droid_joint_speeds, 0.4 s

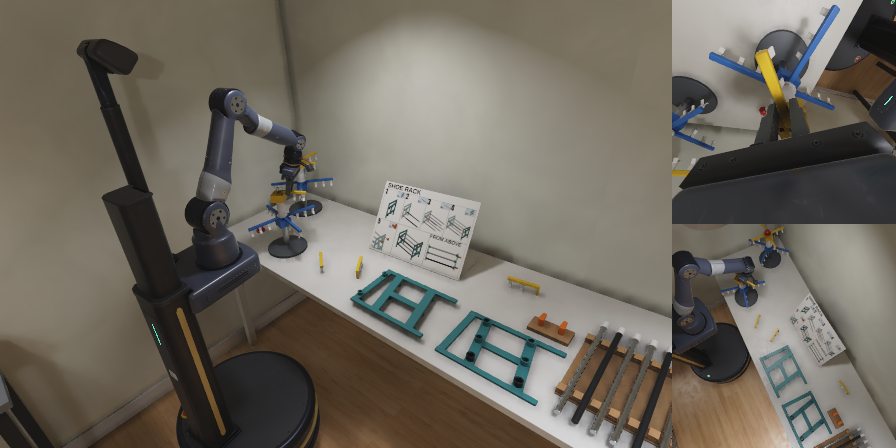R joints 0 33 89 15 65 56, 480 49 283, -11 23 -97, -89 -45 0, 18. Torso joints 567. Base. Camera -579 -1117 960, 66 58 -48, 62 -78 -10

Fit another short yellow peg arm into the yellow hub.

[0.02, -0.05, -0.05, -0.01, 0.09, 0.01, 0.77, 0.000, 0.000, 0.000, 0.000]
